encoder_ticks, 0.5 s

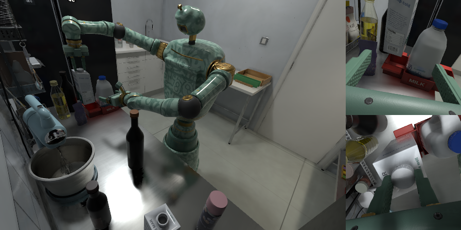R joints 122 42 -112 65 -109 114 77, 580 -358 318, 1 -1 -100, -100 6 -1, 35. L joints 87 17 -103 92 -62 -5 -36, 506 -155 218, 25 -95 -21, -97 -26 0, 96. Torso joints 326. Base. Camera 790 642 655, -59 -59 -56, -75 65 11
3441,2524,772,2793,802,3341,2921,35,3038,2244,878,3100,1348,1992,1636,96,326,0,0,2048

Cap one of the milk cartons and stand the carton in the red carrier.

3422,2555,781,2841,798,3312,2956,25,3026,2244,894,3094,1333,2006,1634,96,326,0,0,2048
